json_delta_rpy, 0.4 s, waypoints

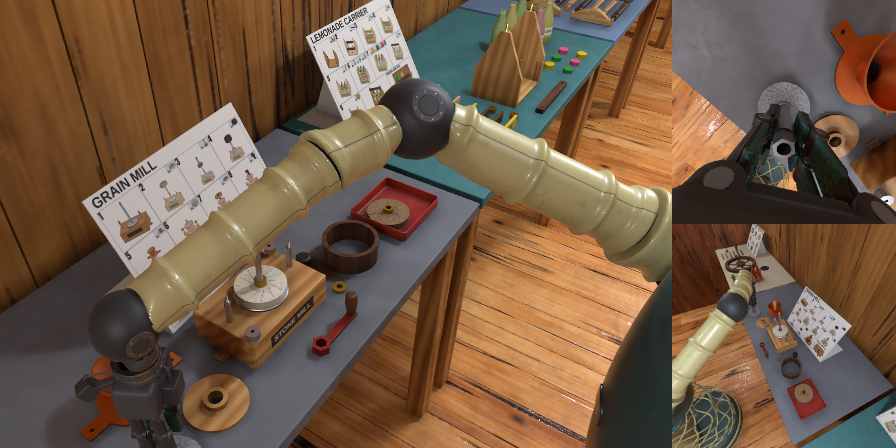R 797 236 113, 0 0 -100, 25 -97 0, 21. Base. Camera 398 615 903, 25 -73 -63, -95 -33 0

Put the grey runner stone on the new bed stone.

{"arm": {"position": {"x": 1.2, "y": -95.3, "z": 131.1}, "rotation": {"roll": 0.1, "pitch": -0.1, "yaw": -0.1}, "grip": 0.00}, "base": {"forward": -0.1, "left": 0.0, "turn_left": 0.0}}
